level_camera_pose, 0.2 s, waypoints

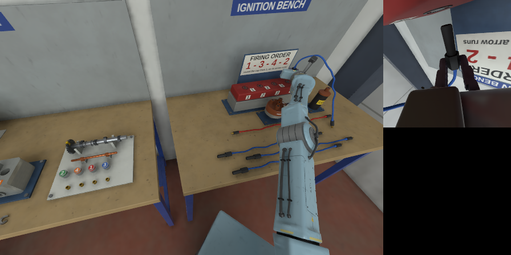R 565 427 769, 33 11 94, -94 -1 34, 22. Base. Camera 631, 0 76 65, 100 0 0
R641607442533511594406499534022 B500500500

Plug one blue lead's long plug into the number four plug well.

R641607442533512594406499534000
